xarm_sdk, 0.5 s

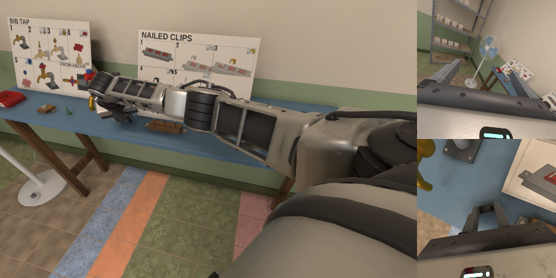R 699 -155 27, 50 -17 -85, -33 -94 0, 33. L 327 499 424, 99 9 -7, 10 -97 23, 110. Head -40 44. Camera 103 -53 430, 55 -46 -70, -64 -77 0
right.set_servo_cartesian([699.1, -154.9, 27.5, -179.9, -31.9, -19.3])
right.set_gripper_position(252)
left.set_servo_cartesian([326.5, 499.2, 423.8, 106.5, -75.9, 78.9])
left.set_gripper_position(850)
head.move(-40.0, 44.4)

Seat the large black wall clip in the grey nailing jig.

right.set_servo_cartesian([651.1, -192.9, 73.7, -179.7, -31.7, -22.4])
right.set_gripper_position(175)
left.set_servo_cartesian([326.5, 499.0, 424.0, 106.5, -75.9, 79.0])
